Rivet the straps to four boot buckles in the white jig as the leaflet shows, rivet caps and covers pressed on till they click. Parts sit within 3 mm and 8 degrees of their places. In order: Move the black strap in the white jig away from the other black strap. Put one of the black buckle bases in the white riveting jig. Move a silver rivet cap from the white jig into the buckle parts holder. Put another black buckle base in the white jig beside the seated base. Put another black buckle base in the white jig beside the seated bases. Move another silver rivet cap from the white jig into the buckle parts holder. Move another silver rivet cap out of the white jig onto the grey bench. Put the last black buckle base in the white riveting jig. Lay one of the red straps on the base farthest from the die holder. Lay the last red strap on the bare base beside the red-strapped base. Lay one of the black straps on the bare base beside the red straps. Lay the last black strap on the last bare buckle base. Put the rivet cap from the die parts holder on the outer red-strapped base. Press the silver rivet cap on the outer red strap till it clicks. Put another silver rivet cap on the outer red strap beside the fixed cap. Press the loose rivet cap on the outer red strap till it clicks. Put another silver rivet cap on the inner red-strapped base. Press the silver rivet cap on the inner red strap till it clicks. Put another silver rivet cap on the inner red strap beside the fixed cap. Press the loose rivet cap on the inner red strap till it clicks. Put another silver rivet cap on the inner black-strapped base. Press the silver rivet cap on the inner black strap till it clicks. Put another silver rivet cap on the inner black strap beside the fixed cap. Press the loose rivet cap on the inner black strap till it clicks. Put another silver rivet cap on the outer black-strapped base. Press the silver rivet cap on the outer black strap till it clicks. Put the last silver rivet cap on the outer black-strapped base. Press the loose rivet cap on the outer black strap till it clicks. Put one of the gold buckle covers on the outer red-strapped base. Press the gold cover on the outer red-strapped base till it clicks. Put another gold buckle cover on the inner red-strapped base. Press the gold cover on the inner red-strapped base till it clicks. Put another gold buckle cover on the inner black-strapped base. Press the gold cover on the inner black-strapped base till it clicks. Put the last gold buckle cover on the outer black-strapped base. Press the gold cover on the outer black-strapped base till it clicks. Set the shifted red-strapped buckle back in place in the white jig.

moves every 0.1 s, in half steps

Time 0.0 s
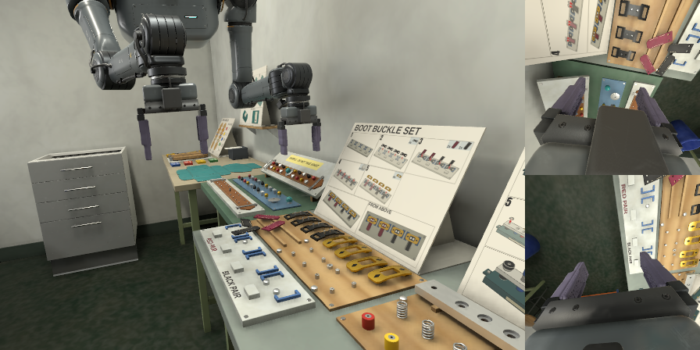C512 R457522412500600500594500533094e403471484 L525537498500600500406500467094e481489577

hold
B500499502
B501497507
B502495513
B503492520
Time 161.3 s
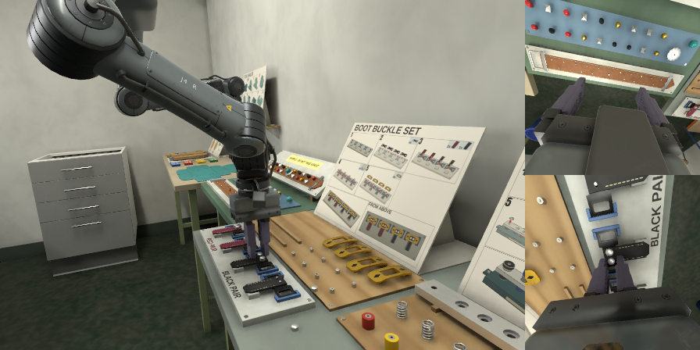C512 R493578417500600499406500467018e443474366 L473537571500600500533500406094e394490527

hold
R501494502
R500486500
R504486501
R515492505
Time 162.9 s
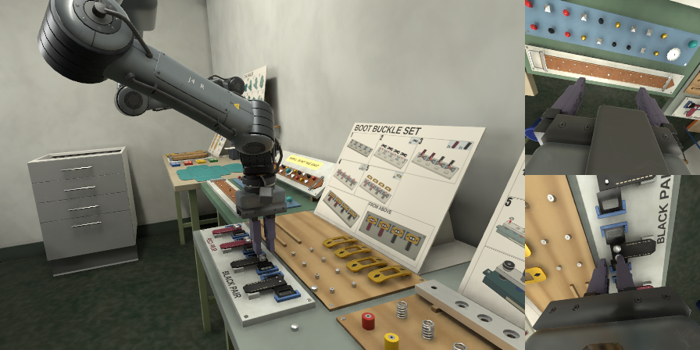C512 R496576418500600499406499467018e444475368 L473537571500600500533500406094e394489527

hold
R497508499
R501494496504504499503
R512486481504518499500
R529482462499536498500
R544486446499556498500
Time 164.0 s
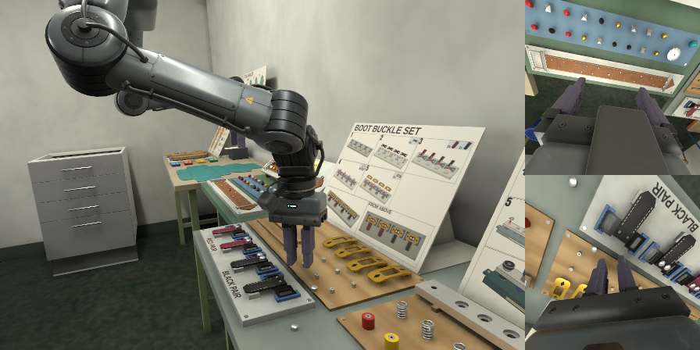C512 R514574394500600500413500549021e443479375 L473537571500600500533500406094e394490527

R529514464500538500500
R516514479497522499500
R507508491497510499500
hold
hold
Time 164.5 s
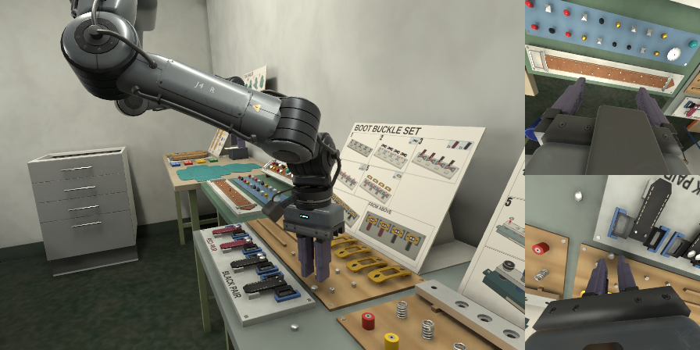C512 R519577389500600500424500566021e446481377 L473537571500600500533500406094e394490527

hold
R502518499
R502532499
R502524499
R500512500
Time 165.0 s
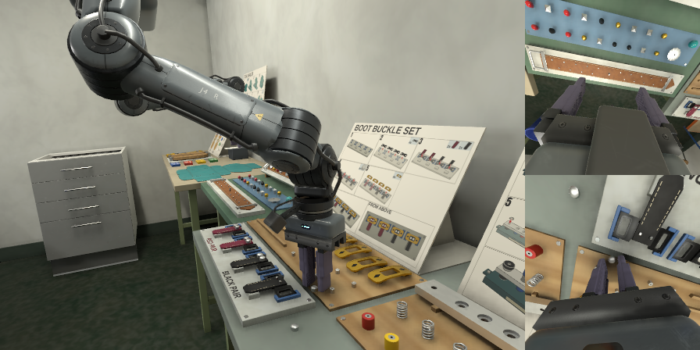C512 R519582389500600500424500565021e448481377 L473537571500600500533500406094e394490527

R500506500
hold
hold
R500500500500500500479
hold
hold
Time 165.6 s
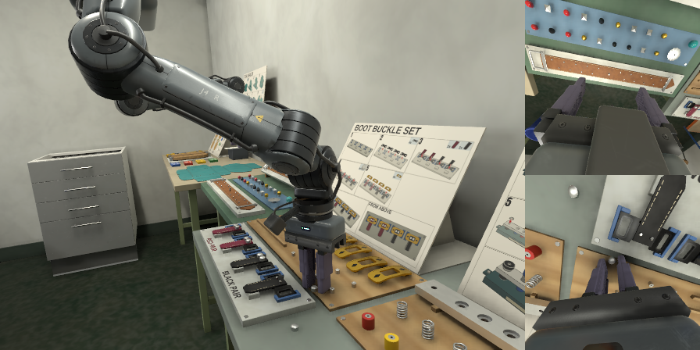C512 R519582389500600500424500565016e448481377 L473537571500600500533500406094e394490527

hold
hold
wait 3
R500494500
R497486499500498500500
R489478500500482500500
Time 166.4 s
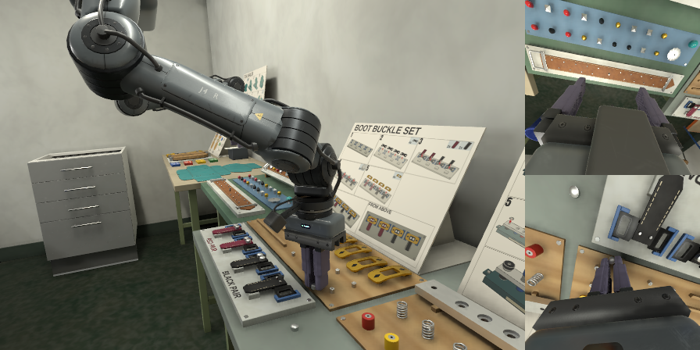C512 R519581389500600500424500565011e448481377 L473537571500600500533500406094e394490527

R478472499500464500500
R468474501500444500500
R460480500501428502500
R458480500501422502500e486466450
R458478500500424500500
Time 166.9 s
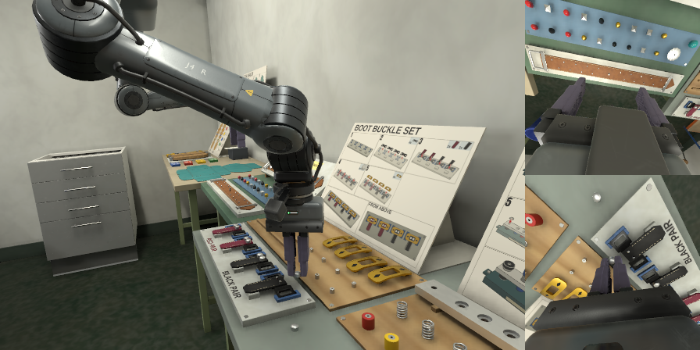C512 R510574389500600499401500514011e444473365 L473537571500600500533500406094e394490527

R460484502500432500500
R468488501501444502500
R479494501501462502500
R487498500500478500500
R494502500500490500500
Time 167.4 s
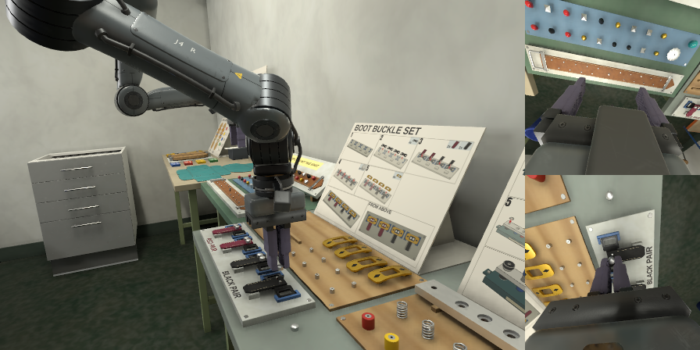C512 R502571389500600499405500469011e443466356 L473537571500600500533500406094e395490527

hold
hold
hold
R500516500
R500528500
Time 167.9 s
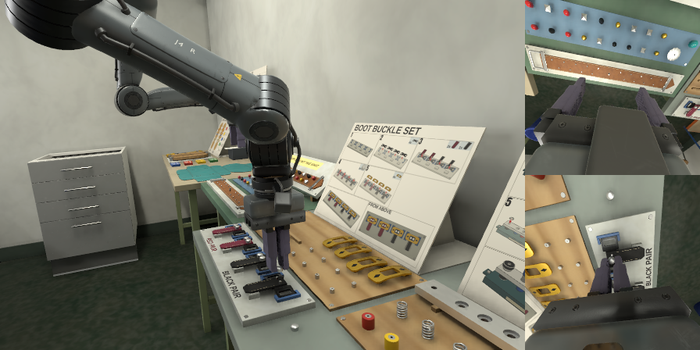C512 R502573389500600499405500468011e443466357 L473537571500600500533500406094e394490527

R501524502
R500514500
R500510500
R500510500
hold
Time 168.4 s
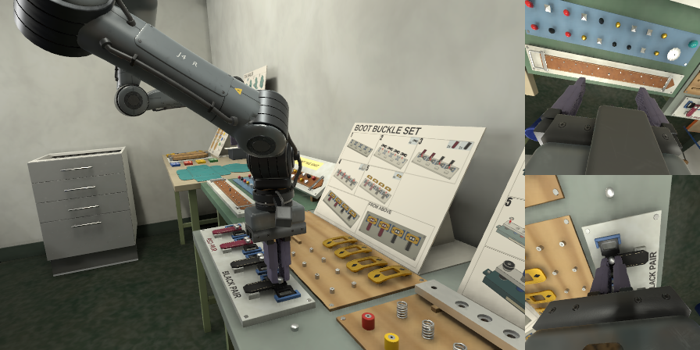C512 R502577389500600499405500468011e444468358 L473537571500600500533500406094e394490527

R500502500
hold
hold
R500502500500500500510
R500502500500500500506
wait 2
R500494500
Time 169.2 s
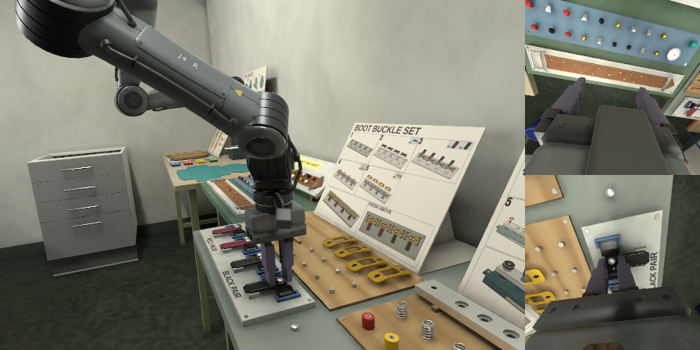C512 R502578389500600499405500468021e444468358 L473537571500600500533500406094e394490527

R500486500
R504486501
R515492505
R517500507
R510506503
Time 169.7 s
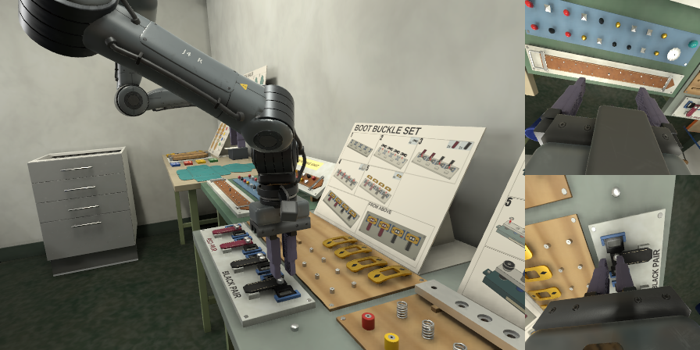C512 R505575390500600499405500468017e446468359 L473537571500600500533500406094e394490527

R502508499
R500508500
R500512500502500499500
R498514501
R498518501
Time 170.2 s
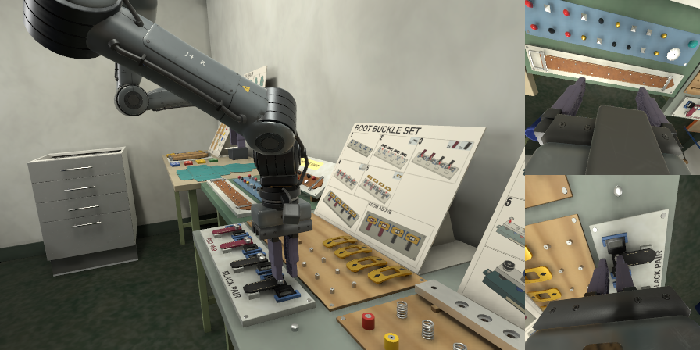C512 R505576390500600500405500467017e446468359 L473537571500600500533500406094e394490527

R500520500
hold
R498520501
hold
hold
R498506501
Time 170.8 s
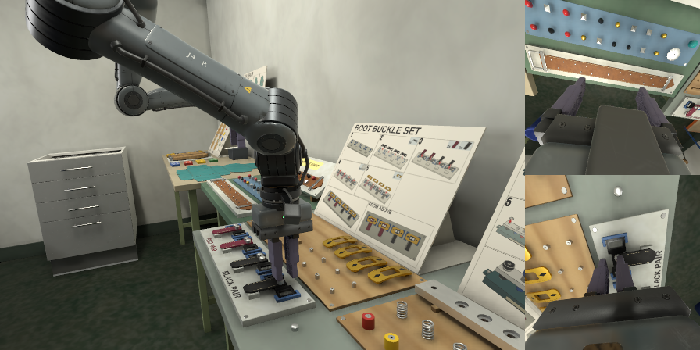C512 R505576390499600500405499467017e447469359 L473537571500600500533500406094e394490527

R499494498501500497504e490496497
R501488480e490490491
R501488457
R503494433
R504504418
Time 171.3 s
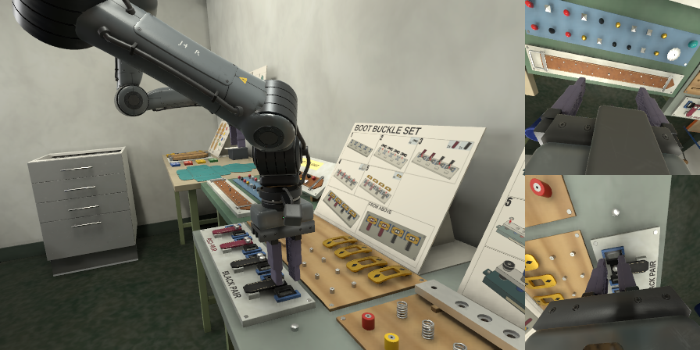C512 R505575381500600500405500467021e445465356 L473537571500600500533500406094e395490527

R506512421
R502514435
R501514457
R501514474
hold
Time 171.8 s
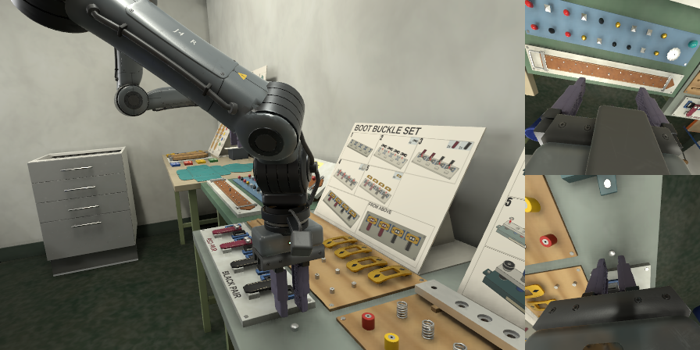C512 R506578366500600500405500467021e448462353 L473537571500600500533500406094e394490527

R499502498
hold
hold
R500518500
R500532500
R501526502
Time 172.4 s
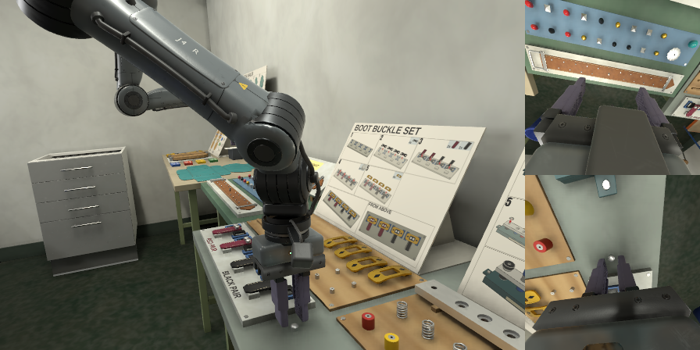C512 R506582365500600500405500467021e449464355 L473537571500600500533500406094e394490527

R500512500
R501504497
R500502500
hold
R500500500500500500479
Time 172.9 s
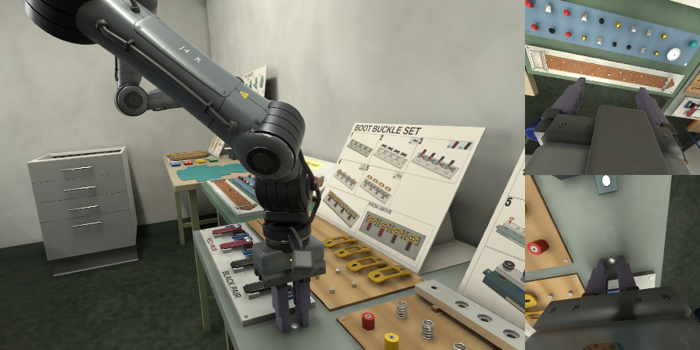C512 R506584365500600500405500467021e449465355 L473537571500600500533500406094e394490527

hold
hold
hold
hold
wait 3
R500494500
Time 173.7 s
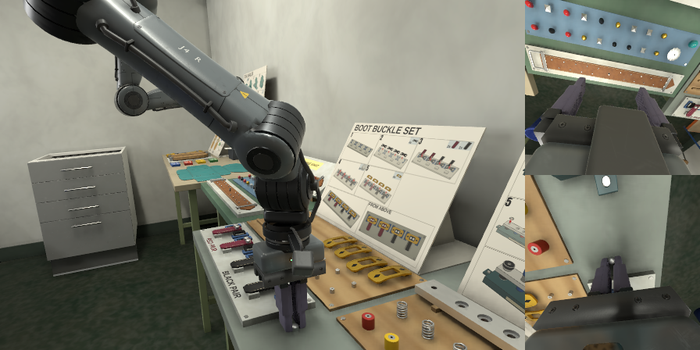C512 R506584365500600500405500467011e449465355 L473537571500600500533500406094e394490527

R499486504
R496472523
R491460546e476494494
R484460574
R482470592
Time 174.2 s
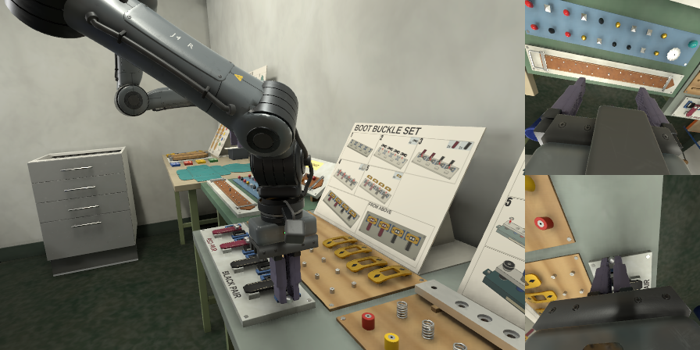C512 R504575375500600500405500467011e445463354 L473537571500600500533500406094e394490527

R483484589
R486496573
R491506550
R496510529
R498506511
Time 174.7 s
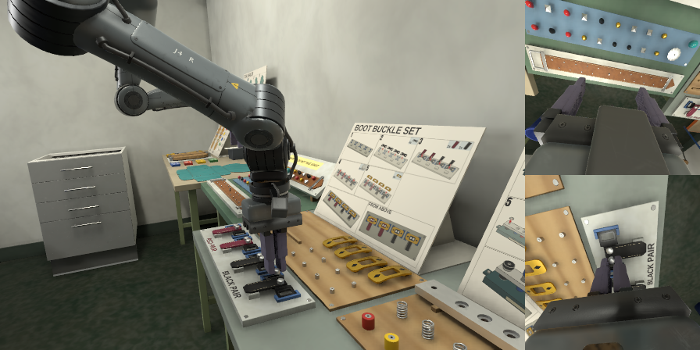C512 R501574392500600500405500467011e443467358 L473537571500600500533500406094e394490527

hold
hold
hold
R500504500
R500508500
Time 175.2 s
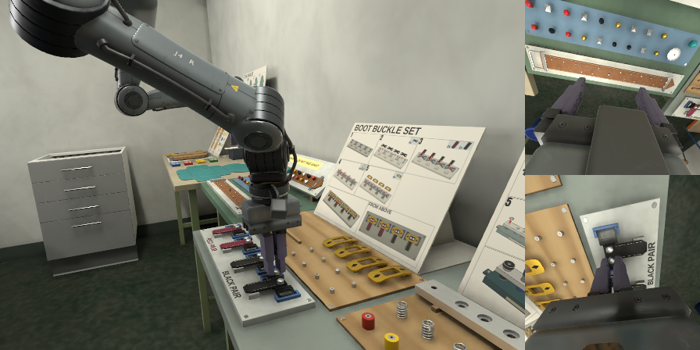C512 R501575393500600500405500467011e443468358 L473537571500600500533500406094e394490527

R500508500
R502506499
R502508499
R500510500
hold
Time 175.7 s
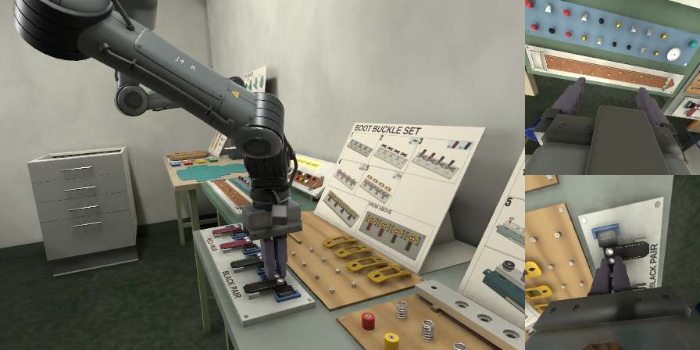C512 R501577393500600500405500467011e443469359 L473537571500600500533500406094e394490527

hold
R500502500
hold
R500502500500500500510
R500502500500500500506
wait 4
R500498500
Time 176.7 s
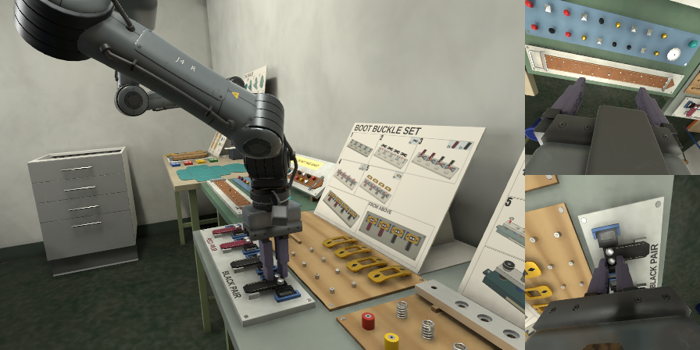C512 R501578393500600500405500467017e443469359 L473537571500600500533500406094e394490527

R500490500
R502484499
R511488502
R517498507
R513504506
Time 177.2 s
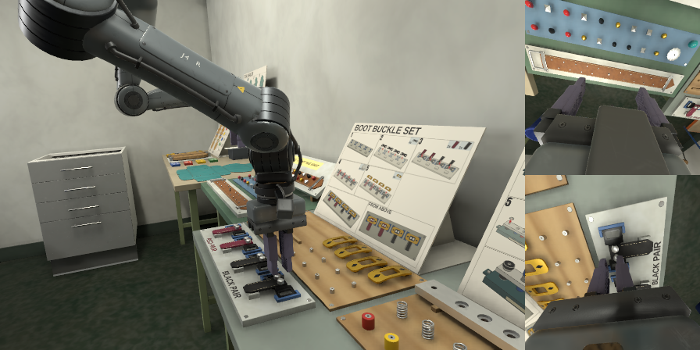C512 R504575394500600500405500467017e444469359 L473537571500600500533500406094e394490527

R503508503
R500508500
R500510500
R500514500
R500516500
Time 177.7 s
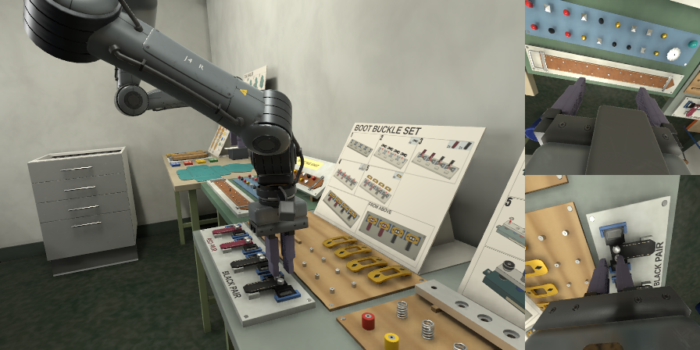C512 R504576394500600500406500467017e445469360 L473537571500600500533500406094e394489527

R500518500500500500500
R498520501
hold
R498520501
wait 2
R498506501
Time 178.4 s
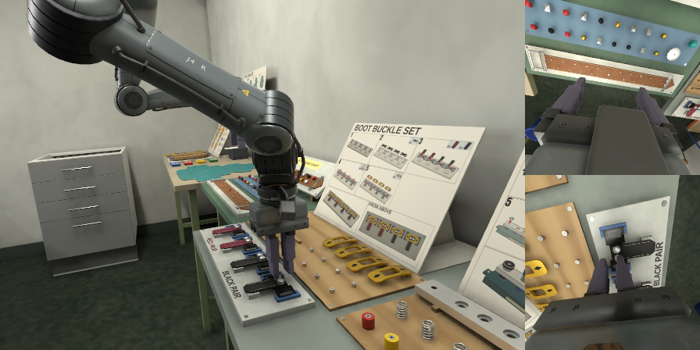C512 R504576394499600499406499467017e446470361 L473537571500600500533500406094e394490527

R503494501502498499526e493498498
R517486505502484499500
R533482509501466497500
R553482513501446497500
R564486517500432500500
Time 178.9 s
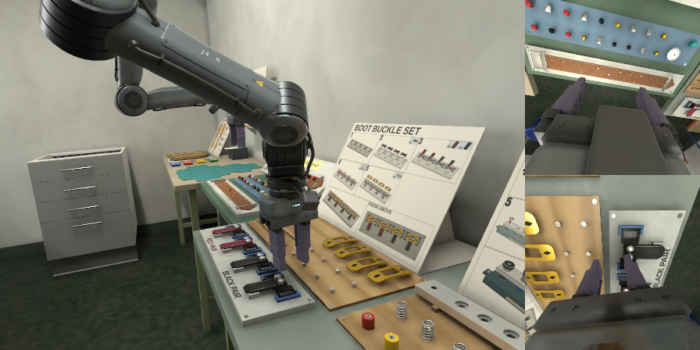C512 R511573395500600500417500445043e452469360 L473537571500600500533500406094e394490527

R571488519500428500500
R571492519500428500500
R571498519500428500500e569500526
R571502519500426500500e568502531
R569504520500426500500e568500535
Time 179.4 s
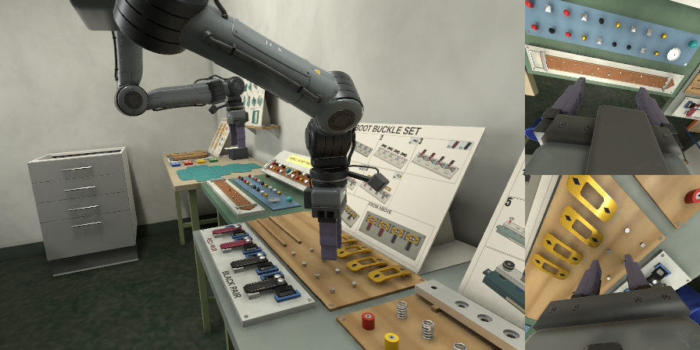C512 R530572401500600500472500404043e473468365 L473537571500600500533500406094e394490527

R568506518500430500500
R561510516500438500500
R550512514500448500500
R533510509500464500500
R521508505500478500500
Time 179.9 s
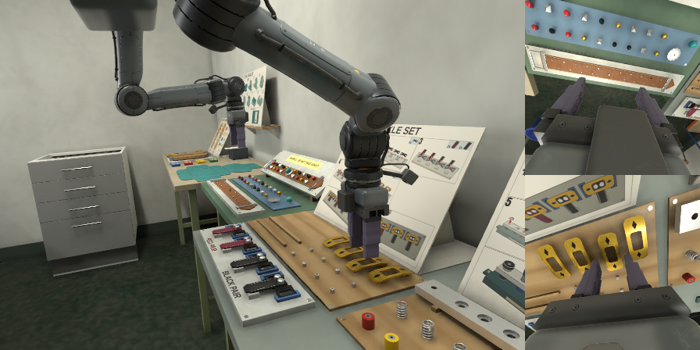C512 R545574405500600500525500403043e488467375 L473537571500600500533500406094e394489527

R507506502500490500500
R503502501
hold
hold
R498514501
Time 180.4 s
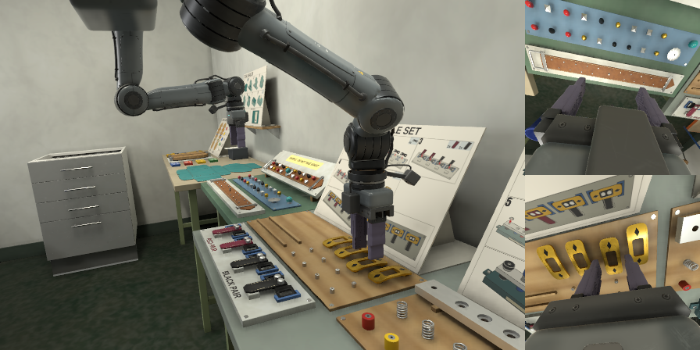C512 R547575405500600500530500405043e489467376 L473537571500600500533500406094e394489527

R498526501
R499522503
R503512501
R502508499
R500508500
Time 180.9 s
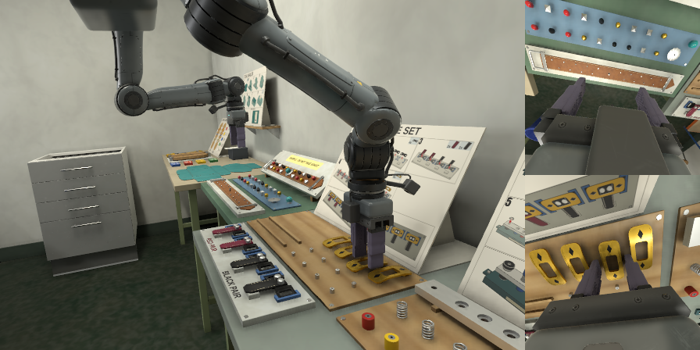C512 R547580405500600500530500404043e490468379 L473537571500600500533500406094e394489527

hold
R500502500
R499500498500500500479
hold
hold
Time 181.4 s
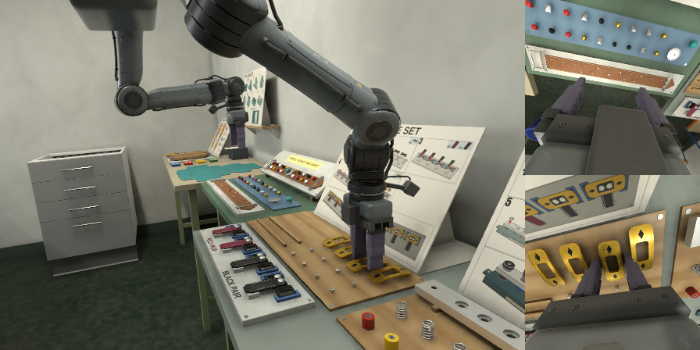C512 R546580405500600500530500404043e490468380 L473537571500600500533500406094e394489527

hold
hold
hold
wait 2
R500494500
R497488503500502500500
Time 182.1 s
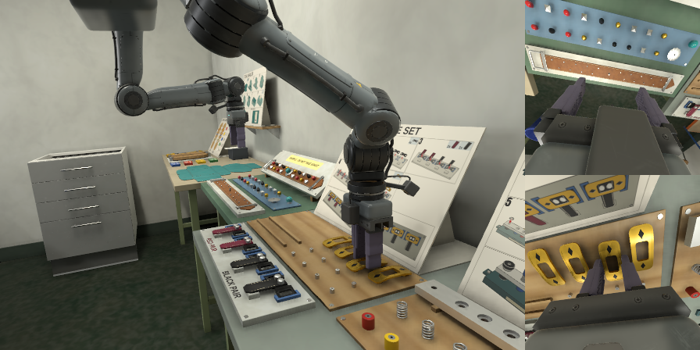C512 R546580405500600500530500404033e490468379 L473537571500600500533500406094e394489527

R479480518500514500500
R456474537500528500500
R429476557500544500500
R411480571500556500500e433530490
R403486578500562500500e426536501
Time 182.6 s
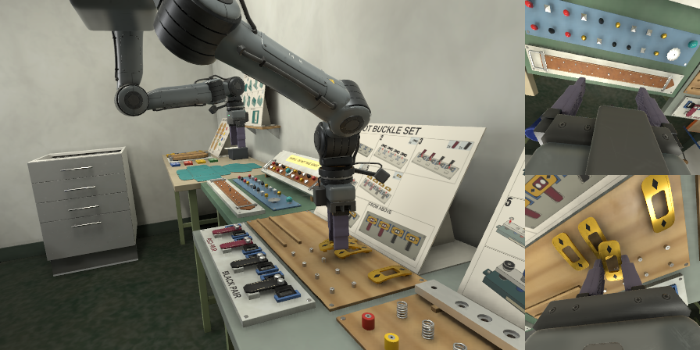C512 R532574417500600500498500400033e478472374 L473537571500600500533500406094e395489527

R403488580500562500500e428536513
R405490579500562500500e427536522
R403494580501562502500e423536528
R403496580501562502500e419534534
R405494579500562500500e419526534
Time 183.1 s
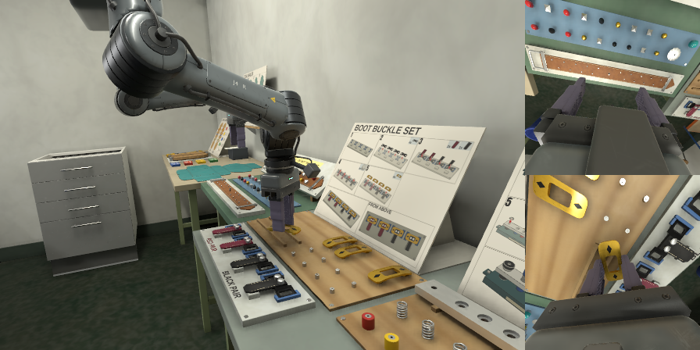C512 R505571439500600500442500419033e457482380 L473537571500600500533500406094e394490527

R405496579500562500500e423518528
R406498576500560500500e435510521
R416506567500552500500e460506512
R431514555500544500500
R454520538500530500500
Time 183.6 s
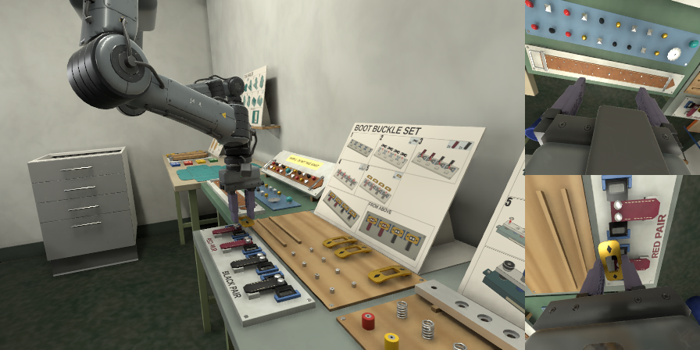C512 R481572458500600499408499460033e442485386 L473537571500600500533500406094e394490527

R474522522502516499500
R491514510502508499500
R498504501500502500500
hold
hold
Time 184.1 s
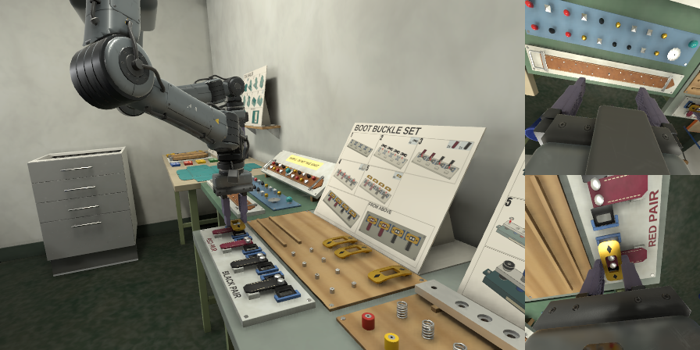C512 R477575461500600500406500467033e443485387 L473537571500600500533500406094e394490527

R500504500
R500508500
R500508500
R500506500
R500508500
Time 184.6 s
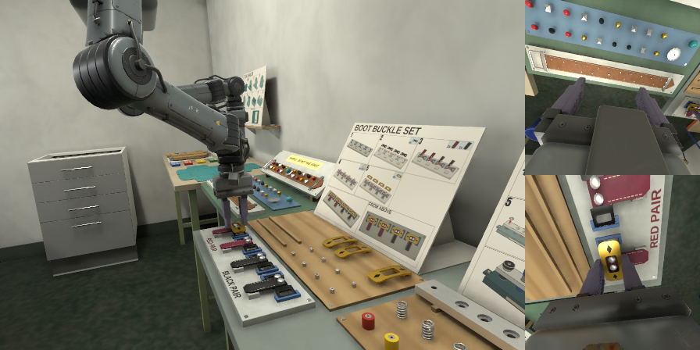C512 R477577461500600500406500467033e444485387 L473537571500600500533500406094e394490527

R500510500
hold
hold
R500502500500500500510
R500502500500500500506
hold
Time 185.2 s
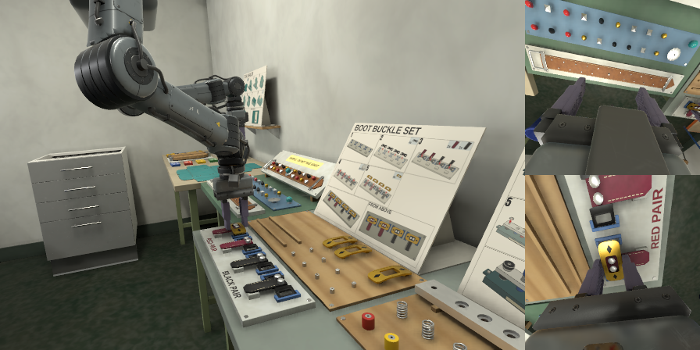C512 R477578461500600500406500467042e445485387 L473537571500600500533500406094e394490527

hold
hold
R500494500
R500490500500500500479
R500492500
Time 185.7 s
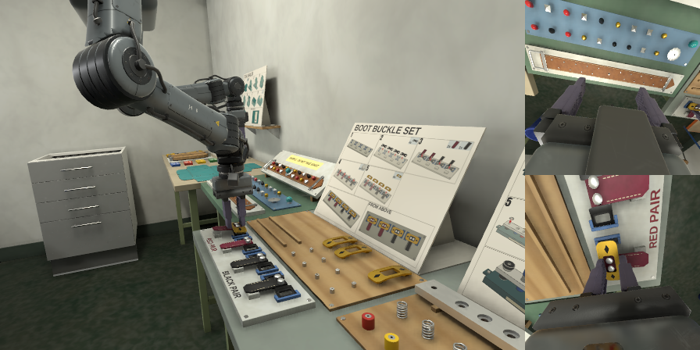C512 R476577461499600500406499467022e444485387 L473537571500600500533500406094e394490527

R504498501
hold
hold
R507504502
R507508502501500497507
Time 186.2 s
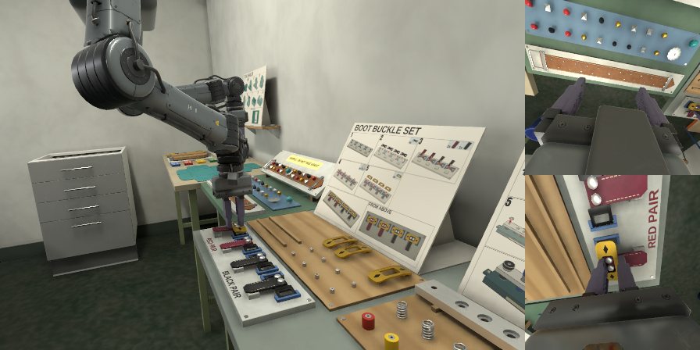C512 R477577461499600500406499467021e444485387 L473537571500600500533500406094e394490527

R507512502
R507516502
R509518501
R509518501
R509518501
